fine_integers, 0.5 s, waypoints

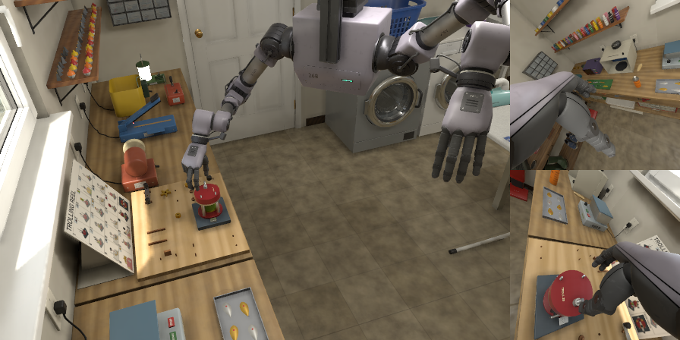R 403 -380 198, 0 -1 -100, 99 12 0, 75, tips 15 4 125, 25 92 126, 5 95 125, -11 40 66, -27 38 60. L 592 425 635, 0 0 -100, -100 0 0, 96, tips 15 12 123, 26 -105 124, 5 -106 125, -16 -106 122, -40 -102 103. Base. Camera 1357 447 1127, -69 -42 -59, -48 88 -7
40282,-38038,19841,20810,23451,-167,7477,1529,403,12454,2464,9250,12621,500,9509,12524,-1131,4014,6621,-2702,3752,5957,59199,42479,63496,22214,-22214,6,9600,1502,1198,12309,2592,-10542,12444,500,-10618,12530,-1612,-10635,12167,-3972,-10202,10318,0,0,0

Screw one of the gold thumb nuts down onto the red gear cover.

43222,-43580,14775,16341,26816,-31,3996,1530,2229,12458,2327,7729,12532,500,7423,12531,-1113,3955,6682,-2693,3755,5949,59203,42491,63503,22217,-22216,2,9600,1500,1194,12310,2592,-10540,12445,500,-10616,12531,-1612,-10635,12167,-3972,-10201,10319,29,31,-2
